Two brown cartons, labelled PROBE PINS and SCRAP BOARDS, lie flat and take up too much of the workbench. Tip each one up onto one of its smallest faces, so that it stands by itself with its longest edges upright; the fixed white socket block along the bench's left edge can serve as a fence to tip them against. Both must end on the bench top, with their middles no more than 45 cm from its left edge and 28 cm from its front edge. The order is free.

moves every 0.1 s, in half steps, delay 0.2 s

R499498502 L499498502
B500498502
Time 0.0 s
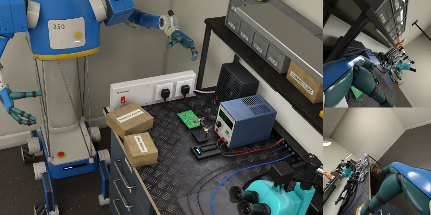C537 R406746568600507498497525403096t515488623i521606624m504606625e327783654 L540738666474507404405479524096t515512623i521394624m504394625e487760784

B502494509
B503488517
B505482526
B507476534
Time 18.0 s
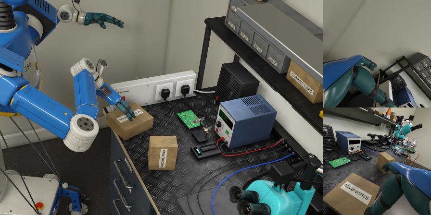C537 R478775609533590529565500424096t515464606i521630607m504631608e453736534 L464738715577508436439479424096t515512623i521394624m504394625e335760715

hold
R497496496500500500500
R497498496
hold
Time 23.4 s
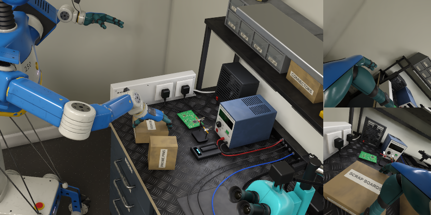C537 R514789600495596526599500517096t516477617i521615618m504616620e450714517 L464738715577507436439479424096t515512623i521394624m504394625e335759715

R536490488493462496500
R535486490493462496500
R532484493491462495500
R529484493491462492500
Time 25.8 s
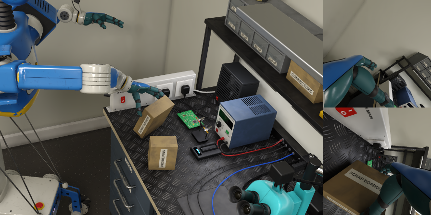C537 R510775615561559447566499575096t516477617i521615618m503616620e461701554 L464738715576507436439479424096t515512623i521394624m504394625e335760715

R481514513482500483500
R490510506490500490500
R498506499
R500504496
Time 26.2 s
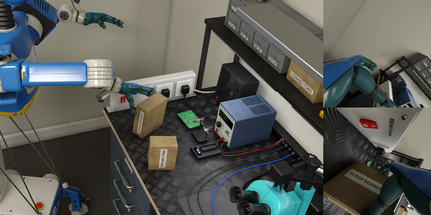C537 R505777619569540440565499576096t516477617i520615618m503616620e461705564 L464738715577507436439479424096t515512623i521394624m504394625e335760715

R501502494497502501500
hold
R503502495
Rt500517506i501491503m501490502
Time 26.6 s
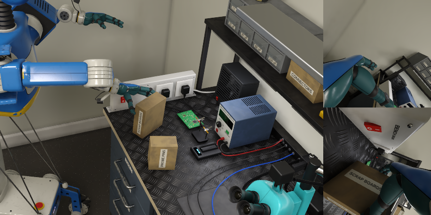C537 R505778619570539440566499575096t515477617i520615618m503616620e461706565 L464738715577507436438479424096t515512623i521394624m504394625e335760715

R502502497t500501500i501500500m500500501
Rt499498499i500502499m500502499
Rt504496497i500504497m500504497
R497496501t500492494i500510491m500507492
R490490506t497488487i500512490m501512488
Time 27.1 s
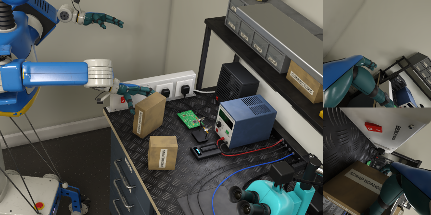C537 R505778619570538439566499575096t515475616i521618617m503618620e461706565 L464738715576507436438479424096t515512623i521394624m504394625e335760715

R478478515502500501500t497491489i500509493m501510491
R464464523t499496495e496476519
R454446520507500508500
R452430508514500517500t502500501
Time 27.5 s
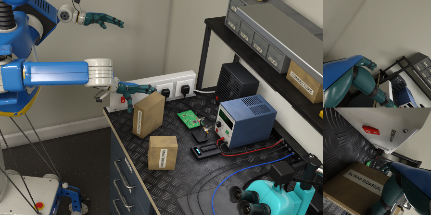C537 R502775622569539440566500575096t513464606i521629607m504630608e461704567 L464738715576507436439479424096t515512623i521394624m504394625e335760715

R455418491521500523500
R455412482524500527500
R453410478525500530500e489446422
R453408478526502531500e482448426
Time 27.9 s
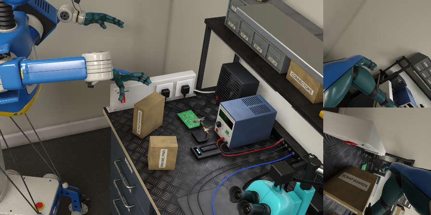C537 R493762623564554445566500575096t515464606i521630607m504630608e460693556 L464738715576507436438479424096t515512623i521394624m504394625e335760715

R453408481526502531500e479454424
R456412480525500530500e475464426
R464424482520500525500
R473446487515500518500
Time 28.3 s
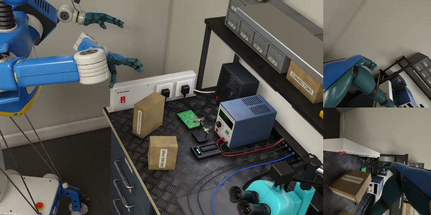C537 R483744620550575457566500575096t515464606i521630607m504630608e455684540 L464738715576507436438479424096t515512623i521394624m504394625e335760715

R483470493510500510500
R493486496
hold
hold
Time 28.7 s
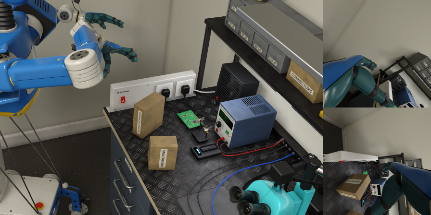C537 R478735618541584465565500576096t515464606i521630607m504630608e453682534 L464738715576507436438479424096t515512623i521394624m504394625e335760715

hold
hold
hold
hold
